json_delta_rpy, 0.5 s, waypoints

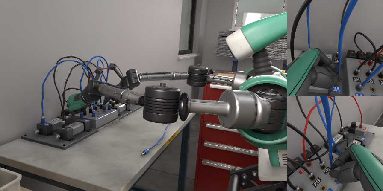R 772 -55 108, 60 22 -77, 35 -94 1, 0, tips 16 39 125, 17 54 126, 6 45 63, -10 43 56, -22 41 51. L 794 113 105, 26 -64 -73, -94 -35 -2, 0, tips 15 -38 124, 16 -56 126, 7 -44 69, -10 -41 62, -21 -40 56. Base. Camera 132 986 413, 38 -90 -21, -92 -40 5

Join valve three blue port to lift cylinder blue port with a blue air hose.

{"right": {"position": {"x": 2.5, "y": -1.4, "z": -28.3}, "rotation": {"roll": 1.0, "pitch": 2.0, "yaw": 0.0}, "thumb": {"thumb_x": 3.1, "thumb_y": 30.0, "thumb_z": -14.0}, "index": {"index_x": 6.1, "index_y": -33.0, "index_z": -17.0}, "middle": {"middle_x": 0.0, "middle_y": -0.5, "middle_z": 0.3}, "ring": {"ring_x": -0.3, "ring_y": -0.4, "ring_z": 0.0}, "little": {"little_x": 0.4, "little_y": 0.0, "little_z": 0.0}}, "left": {"position": {"x": 1.1, "y": -3.2, "z": -29.0}, "rotation": {"roll": 3.5, "pitch": 0.1, "yaw": 0.0}, "thumb": {"thumb_x": 0.2, "thumb_y": -7.4, "thumb_z": -2.2}, "index": {"index_x": 1.5, "index_y": 10.1, "index_z": -3.4}, "middle": {"middle_x": 0.0, "middle_y": 0.0, "middle_z": -0.7}, "ring": {"ring_x": -0.1, "ring_y": 0.0, "ring_z": 0.1}, "little": {"little_x": 0.4, "little_y": 0.0, "little_z": 0.1}}}
